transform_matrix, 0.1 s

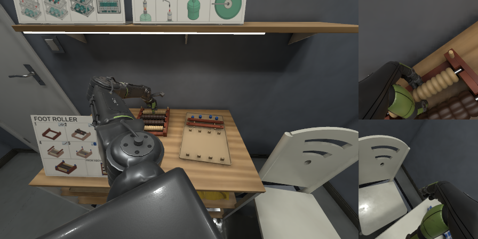R 454 -187 381, 0 0 -100, 100 0 0, 96, tips 15 -12 123, 21 106 124, 4 106 125, -13 107 122, -28 104 102. L 225 783 41, -6 -16 -98, -47 -86 17, 25, tips 15 -27 124, 24 -67 125, 7 -67 125, -10 -43 56, -22 -42 51. Base. Head 62 42. Camera 60 76 601, 35 65 -67, 88 -47 0
right matrix: 0.001 1.000 -0.002 0.454 1.000 -0.001 -0.001 -0.187 -0.001 -0.002 -1.000 0.381; gripper: 0.096; thumb: 0.015 -0.012 0.123; index: 0.021 0.106 0.124; middle: 0.004 0.106 0.125; ring: -0.013 0.107 0.122; little: -0.028 0.104 0.102
left matrix: 0.879 -0.473 -0.062 0.225 -0.476 -0.864 -0.162 0.783 0.023 0.171 -0.985 0.041; gripper: 0.025; thumb: 0.015 -0.027 0.124; index: 0.024 -0.067 0.125; middle: 0.007 -0.067 0.125; ring: -0.010 -0.043 0.056; little: -0.022 -0.042 0.051
base: 0.000 0.000 0.000
head: 1.083 0.735

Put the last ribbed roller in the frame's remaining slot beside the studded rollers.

right matrix: 0.001 1.000 -0.002 0.454 1.000 -0.001 0.000 -0.187 0.000 -0.002 -1.000 0.381
left matrix: 0.879 -0.473 -0.062 0.225 -0.476 -0.864 -0.161 0.783 0.023 0.171 -0.985 0.042; gripper: 0.012; thumb: 0.015 -0.029 0.123; index: 0.024 -0.066 0.125; middle: 0.007 -0.066 0.125; ring: -0.010 -0.044 0.055
